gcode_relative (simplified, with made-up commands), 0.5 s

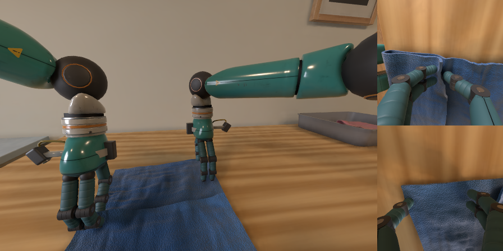R 543 -108 25, -10 -1 -100, -100 0 10, 96, tips 0 -57 146, 12 56 147, -12 56 147. L 405 126 37, -19 1 -98, 98 0 -19, 10, tips 0 14 145, 12 -13 146, -12 -13 146. Base. Head -9 17. Camera 200 -14 261, 94 -14 -30, -15 -99 0

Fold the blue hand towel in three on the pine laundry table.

T1 G91 G1 X0.0 Y0.0 Z0.0 A0.0 B0.0 C0.0 S96.5
T1 M100 (thumb) 0.0 0.2 -1.1
T2 G91 G1 X2.2 Y-0.3 Z1.3 A0.0 B0.0 C0.0 S1.2
T2 M100 (thumb) 0.0 -6.8 0.4
T2 M100 (index) 0.0 4.9 -0.1
T2 M100 (middle) 0.0 6.6 0.3
